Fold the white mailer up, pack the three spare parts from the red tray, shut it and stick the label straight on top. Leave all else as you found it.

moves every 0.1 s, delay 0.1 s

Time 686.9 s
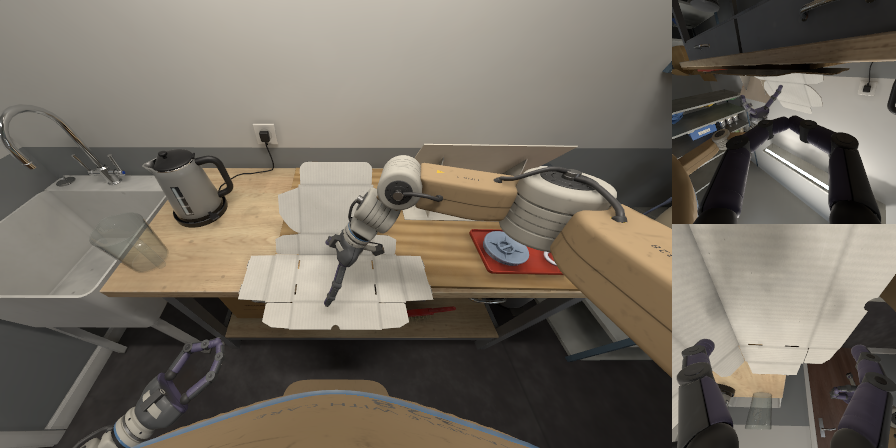C548 R495629323458591499501500400126t500413638i500586639e573554303 L438636280563500578422500563000t500511642i500500642e373585225 E500548

R502500500498505501500t500512508i500490507 L507500499t500488493i500518488
R503501501495512502500t500512507i500489507 L516502499t500495497i500510495
R504501502494516503500t500511505i500488506 L522504499t500501500i500501500
R504501503493516503500t500509501i500487503 L523505499t500507503i500492504
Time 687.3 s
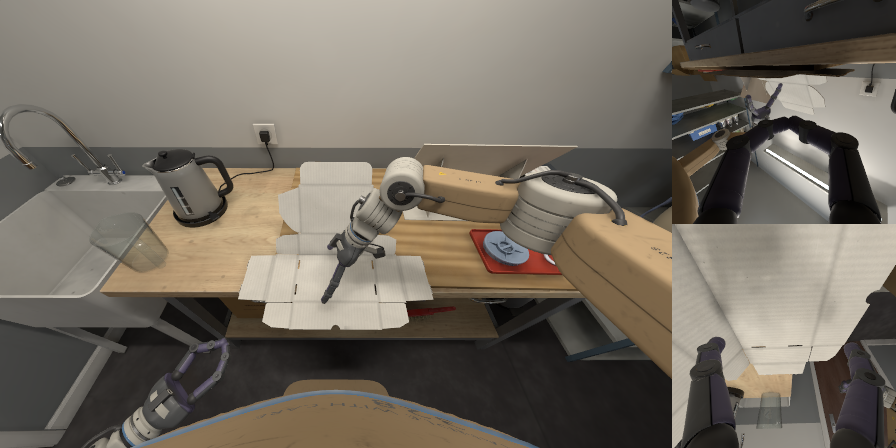C548 R496630324457590500490495401126t500424645i500578645e574556302 L442636280563500578422500563000t500512642i500500642e375586225 E500548

R504502503493516502500i500489501 L522504499t500506502
R503502503493517502500i500487500 L523504499500501500500t500503501i500495502
R503501502493517503500t500504500i500488500 L522504499t500489495i500515491
R504501502493517503500t500510500i500488500 L522504499t500477489i500529480
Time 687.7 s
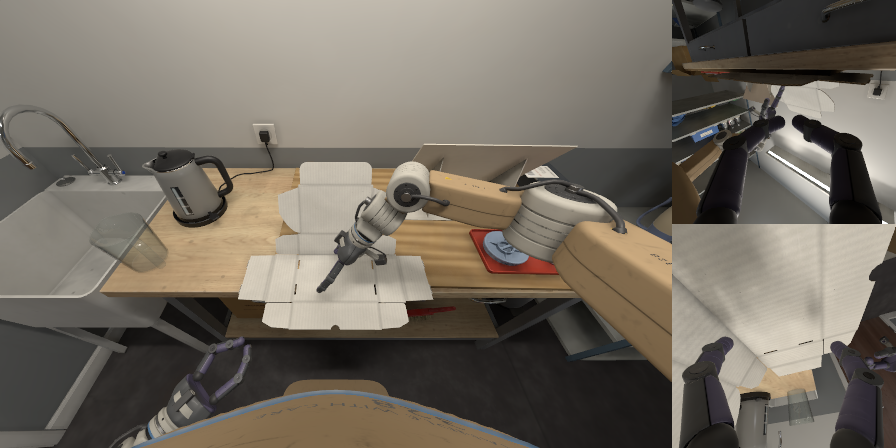C548 R497631326454589501466484407113t500432646i500562647e576559301 L452639280563500578422500563006t500517644i500494645e379591225 E500548

R504502502494516503500t500510500i500488500 L523504499t500477488i500530478
R504502503494516503500t500509500i500488500 L522505499t500484492i500522485
R504502503493517503500t500507500i500488500 L522505499t500491495i500514492
R503501502493517503500t500507500i500488500 L522504499t500497499i500505498
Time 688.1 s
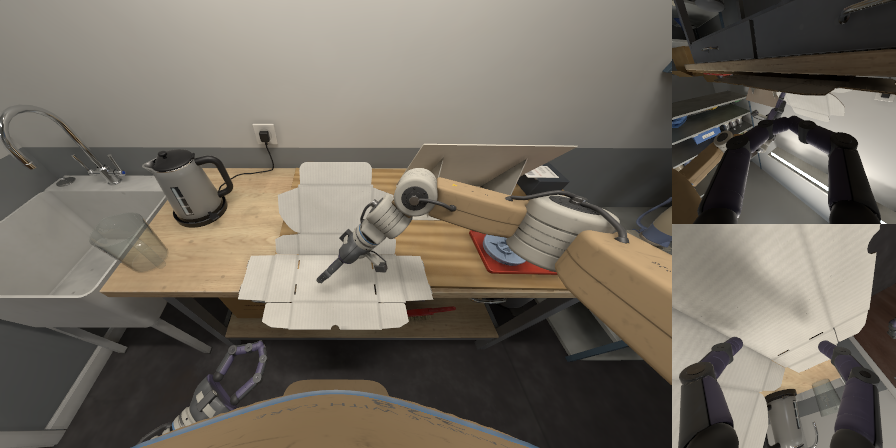C548 R498632328451587505443472423084t500445646i500546647e580564300 L462642280563500577423500563000t500511642i500500641e385597225 E500548

R503501502493516502500t500508500i500488500 L522504499t500504501i500496502
R503502502493516502500t500509500i500495500 L522504499500501500500t500507502i500492504
R503502503494516503500t500509500i500495500 L522504500
R503501502494516503500t500509500i500497500 L522505499t500496499i500505498
